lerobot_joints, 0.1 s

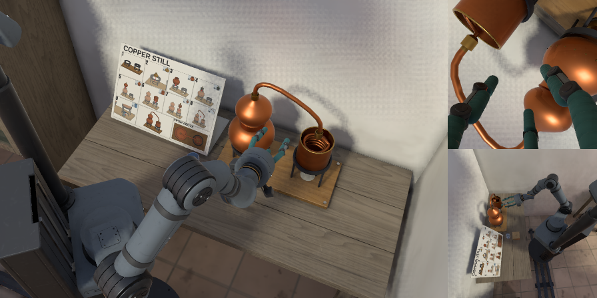R joints 82 -105 37 114 -24 -48 -50, 581 180 988, 61 68 -39, -37 -19 -91, 70. Torso joints 705. Base. Camera 171 -600 2121, 18 57 -80, 95 -30 1
{"j1.pos": 82.5, "j2.pos": -105.1, "j3.pos": 37.2, "j4.pos": 113.6, "j5.pos": -24.1, "j6.pos": -48.2, "j7.pos": -50.1, "grip.pos": 55, "t1.pos": 705.3, "forward.pos": 0.0, "left.pos": 0.0, "turn_left.pos": 0.0}

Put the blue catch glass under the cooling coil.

{"j1.pos": 78.1, "j2.pos": -104.3, "j3.pos": 33.9, "j4.pos": 117.0, "j5.pos": -27.3, "j6.pos": -40.9, "j7.pos": -42.6, "grip.pos": 55, "t1.pos": 705.3, "forward.pos": 0.0, "left.pos": 0.0, "turn_left.pos": 0.0}
